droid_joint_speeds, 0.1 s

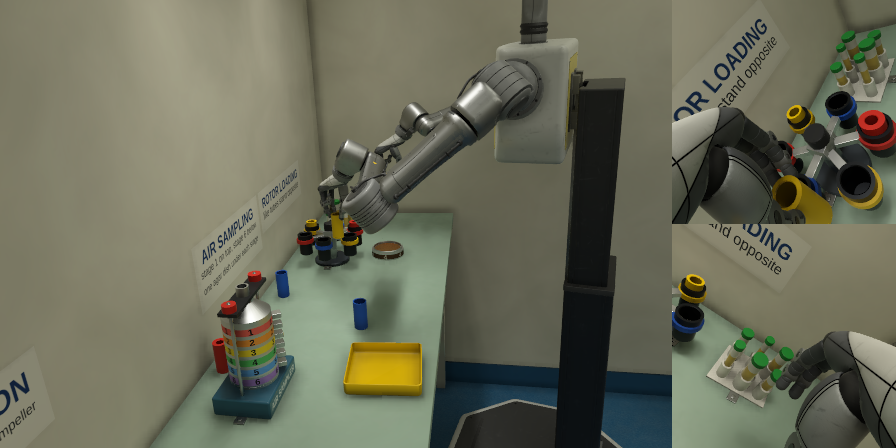R joints 31 72 -53 118 36 -52 56, 599 -350 1052, -1 0 -100, 99 15 -1, 64, tips 12 11 134, 26 91 136, 7 91 136, -11 43 71. L joints 42 32 -60 108 24 -72 52, 619 39 1024, 0 0 -100, -91 41 0, 28, tips 15 -27 134, 26 -71 135, 7 -73 135, -11 -46 60. Torso joints 925. Base. Camera -153 1537 1589, 43 -84 -33, -90 -44 -8

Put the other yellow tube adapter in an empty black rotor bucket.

[0.01, 0.01, 0.00, 0.02, 0.01, -0.02, 0.00, 0.39, 0.000, 0.000, 0.000, 0.000, 0.000, 0.000, 0.000, 0.000, 0.000, 0.000, 0.000, 0.000, 0.12, -0.33, -0.12, -0.15, -0.13, -0.15, 0.15, 0.87, 0.000, -0.009, -0.009, 0.000, 0.000, 0.000, 0.000, 0.000, 0.000, 0.000, 0.000, 0.000, -0.009, 0.000, 0.000, 0.00]
